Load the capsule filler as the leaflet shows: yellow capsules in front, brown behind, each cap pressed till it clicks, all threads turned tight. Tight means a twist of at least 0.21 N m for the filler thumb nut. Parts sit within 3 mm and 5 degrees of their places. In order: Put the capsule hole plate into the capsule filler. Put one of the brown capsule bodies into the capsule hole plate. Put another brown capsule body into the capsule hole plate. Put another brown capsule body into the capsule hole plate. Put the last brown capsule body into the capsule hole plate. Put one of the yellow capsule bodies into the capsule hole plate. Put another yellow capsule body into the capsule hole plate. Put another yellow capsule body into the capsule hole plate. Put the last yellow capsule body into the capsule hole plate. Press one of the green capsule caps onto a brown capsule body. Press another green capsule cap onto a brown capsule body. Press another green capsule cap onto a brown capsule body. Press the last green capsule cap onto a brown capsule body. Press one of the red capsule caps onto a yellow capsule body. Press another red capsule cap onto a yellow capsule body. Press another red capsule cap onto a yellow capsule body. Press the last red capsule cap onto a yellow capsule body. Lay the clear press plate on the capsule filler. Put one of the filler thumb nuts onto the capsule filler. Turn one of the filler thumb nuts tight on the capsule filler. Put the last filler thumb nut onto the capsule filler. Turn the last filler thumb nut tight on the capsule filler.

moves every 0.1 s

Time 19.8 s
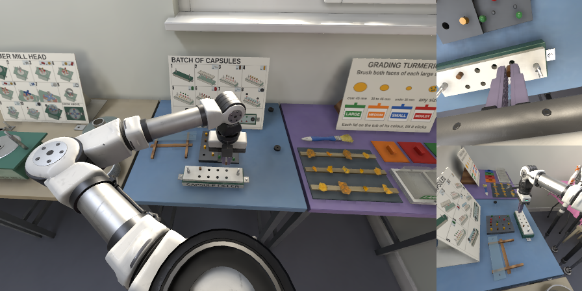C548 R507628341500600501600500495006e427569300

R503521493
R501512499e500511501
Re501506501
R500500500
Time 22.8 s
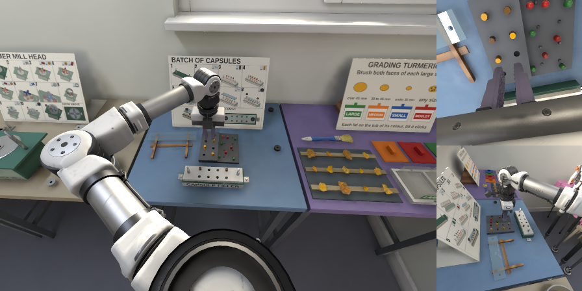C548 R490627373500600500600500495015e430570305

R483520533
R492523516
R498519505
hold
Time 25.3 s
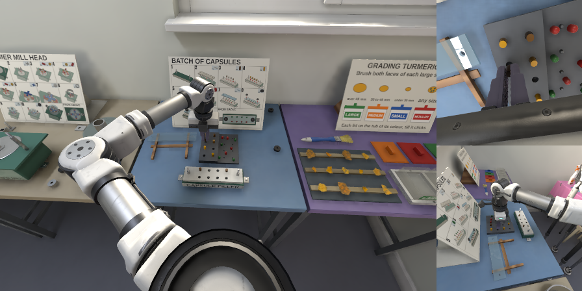C548 R486636379500600500600500495006e432577307

R502466493
R503467480
R504474466
R505485457
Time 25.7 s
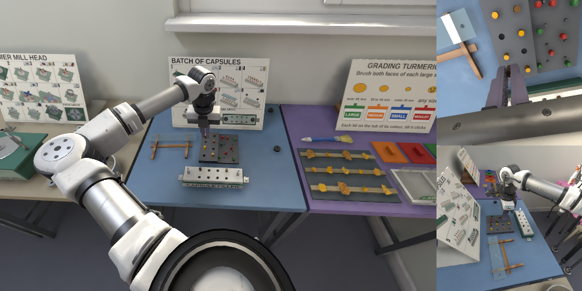C548 R488624369500600501600500495006e429570303

R506495452
R507500450
R506503451
R505513457
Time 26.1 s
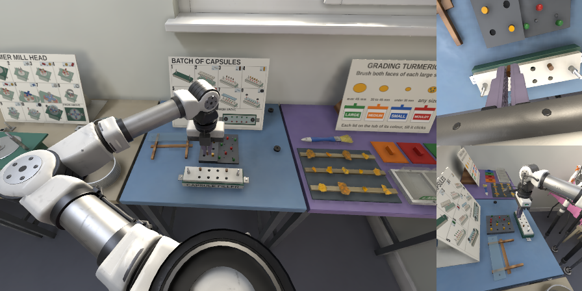C548 R490624348500600501600500495006e422569292

R504522467
R503524481e495517491
R501520493e499514498
R500511499
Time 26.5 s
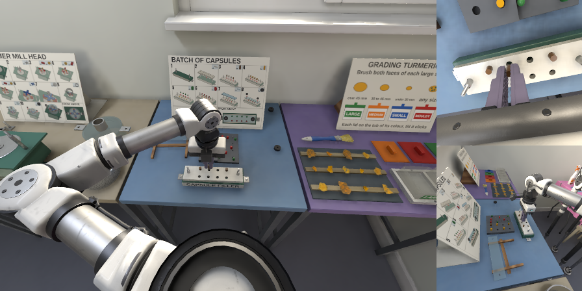C548 R491632341500600500600500495006e419573287

hold
hold
R500504500
R500508501
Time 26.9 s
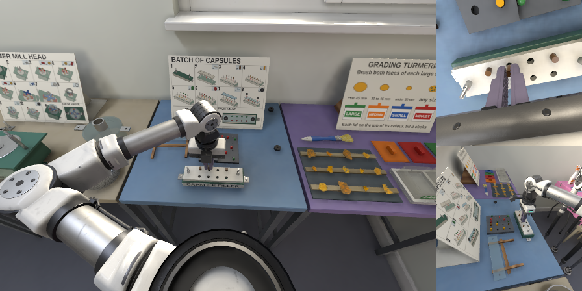C548 R491633341500600500600500495006e419574287

R500509501
R500508500
R500506500
R500502500
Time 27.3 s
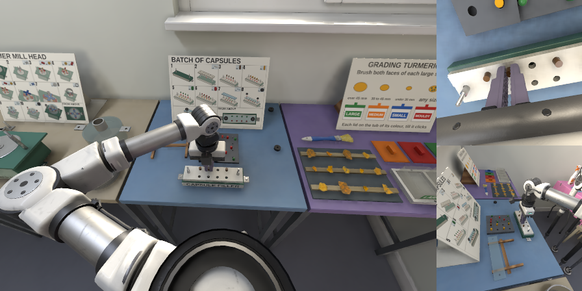C548 R492636341500600500600500495006e419575287

hold
hold
R500501500500500500509
hold
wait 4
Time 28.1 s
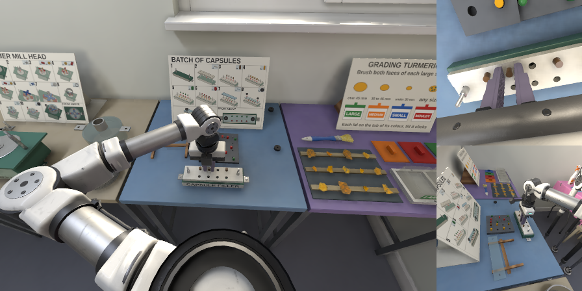C548 R492636341500600500600500495015e419575287

R500495500
R500488500
R501481507
R502476519
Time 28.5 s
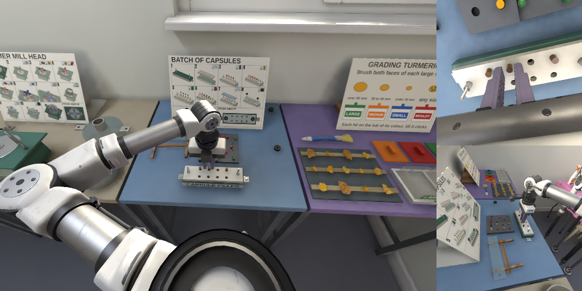C548 R492631342500600500600500495015e420573288

R504479533
R504488543
R504496548
R504499550
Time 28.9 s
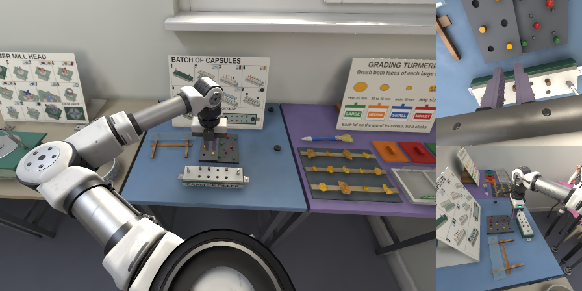C548 R493625359500600500600500495015e426569299

R505500551
R505500551
R504506547
R503516540
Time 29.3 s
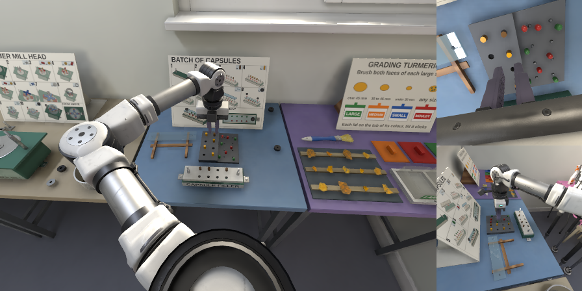C548 R495626381500600500600500495015e437569312

R502522528
R501522514
R500516504
hold
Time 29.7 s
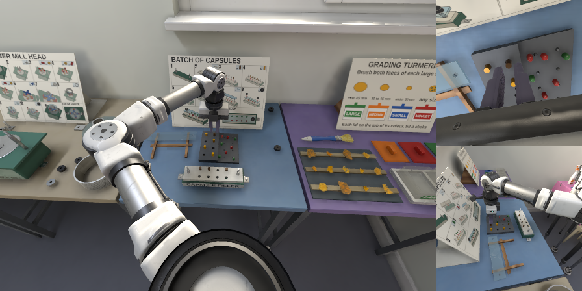C548 R495634388500600500600500495015e441573317

hold
hold
R500506500
R499511500
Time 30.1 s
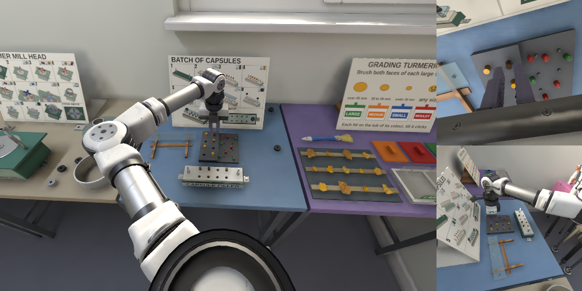C548 R495636388500600500600500495015e441574316

R499513500e501511501
R500511500
hold
R500502500
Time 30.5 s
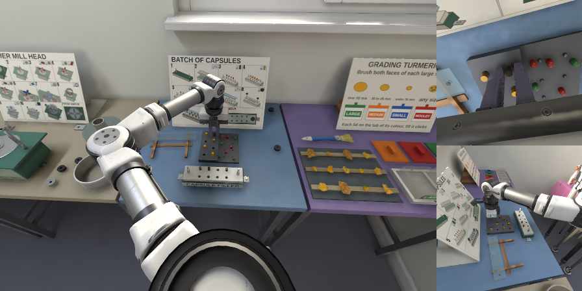C548 R495640388500600500600500495015e441577316

hold
R500500500500499499494
hold
R500500500500500500500
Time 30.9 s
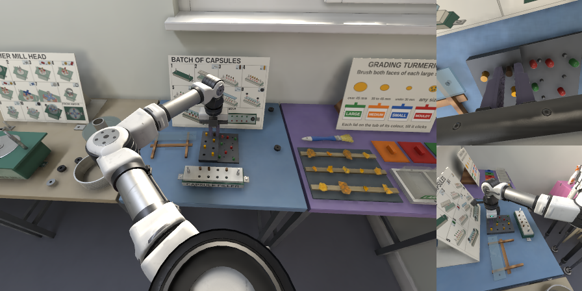C548 R495640388501600500600499496015e441577316

hold
R500500500500500500496
hold
R500500500500500500497
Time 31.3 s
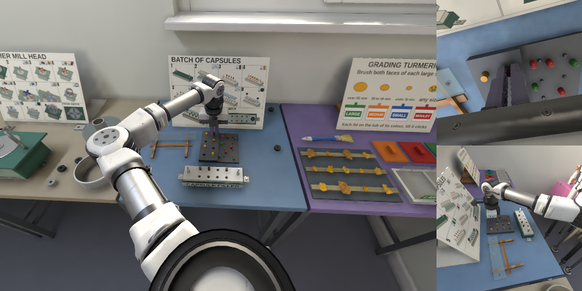C548 R495640388501600500600499496007e441577316

hold
R500495500
R500487500
R500475497
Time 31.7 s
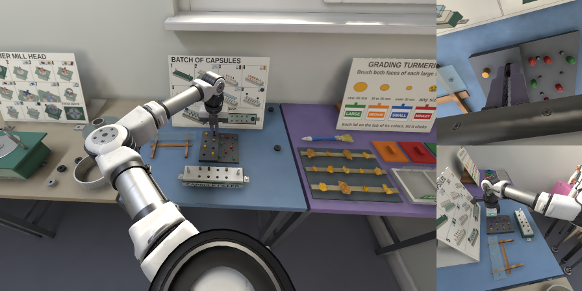C548 R495636388500600500600500496006e441576316

R501464492
R502463480
R503473464
R503485451
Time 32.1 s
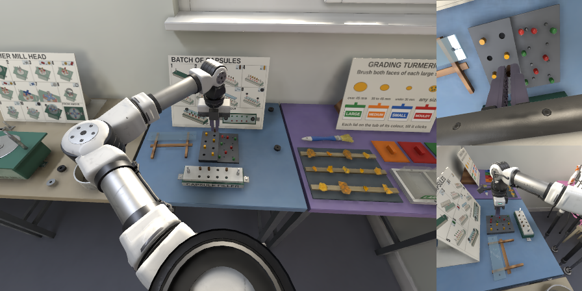C548 R496623377500600501600500496006e436569312

R504494445
R505499444
R505501444
R504507447
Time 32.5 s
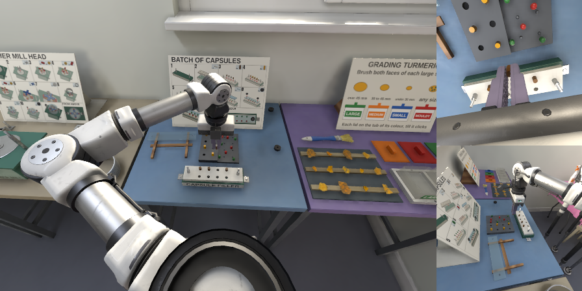C548 R498622353500600501600500496006e427567300

R504516452e487512480
R503522465e490514485
R502524483499500500500e495512493
R501519495e500509500
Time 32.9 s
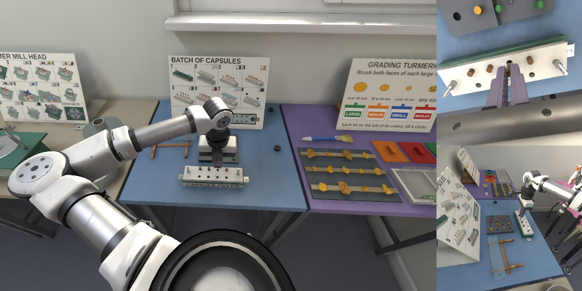C548 R500631341501600501600500496006e422572293

hold
hold
R500500500
hold
R500502500
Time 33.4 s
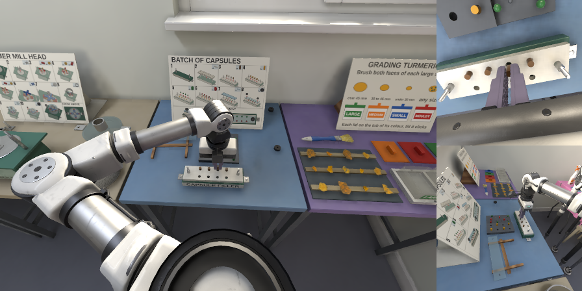C548 R500632341501600500600499496006e422573294

R499505500
R499508500
R500509501
R500507500
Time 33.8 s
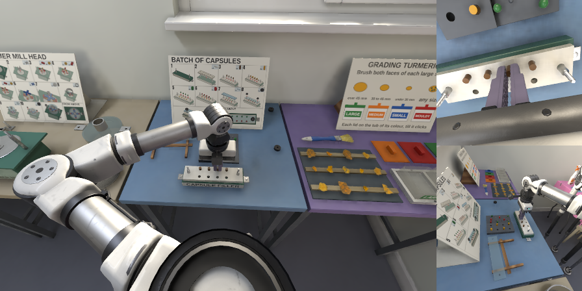C548 R500635341501600500600499496006e422575293

R500504500
hold
hold
R500500500500500500509
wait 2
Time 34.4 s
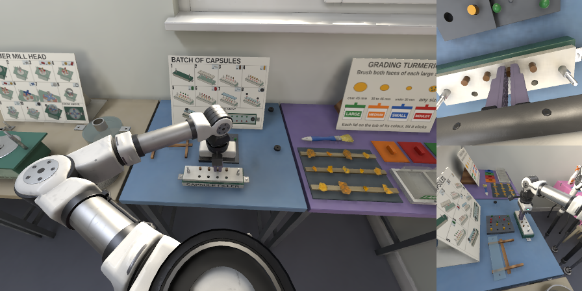C548 R499636341501600500600499496006e422575293

hold
hold
hold
R500497500
R500490500
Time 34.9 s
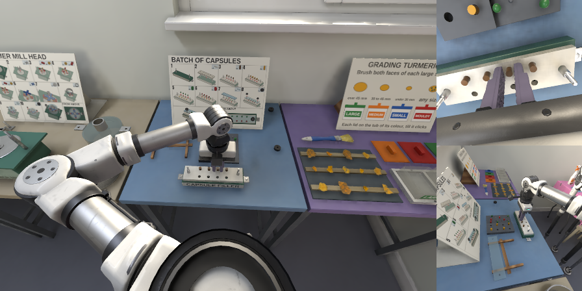C548 R500635341501600500600499496015e422575293

R499482505
R496476514
R493478526
R491487537
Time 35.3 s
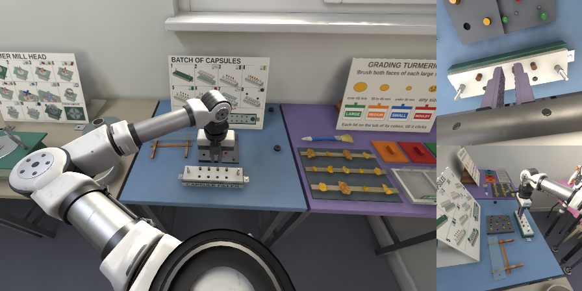C548 R498627347501600500600499496015e424570295

R490502539
R491517533
R494523522
R497521510
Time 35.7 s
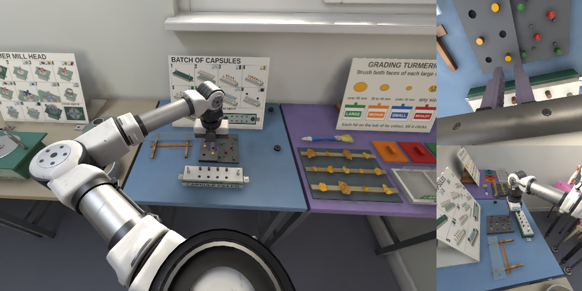C548 R494631361501600500600499496015e427572300

R499514503
R500506500
hold
hold
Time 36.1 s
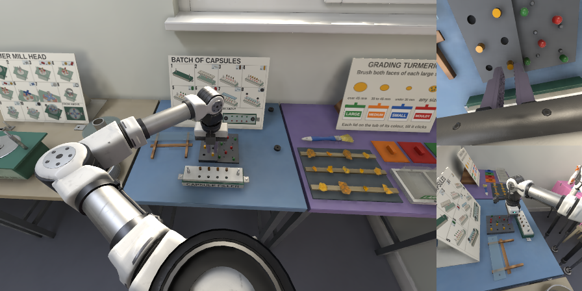C548 R494635361500600500600500496015e427574301

hold
R501505500
R501510500
R501512500
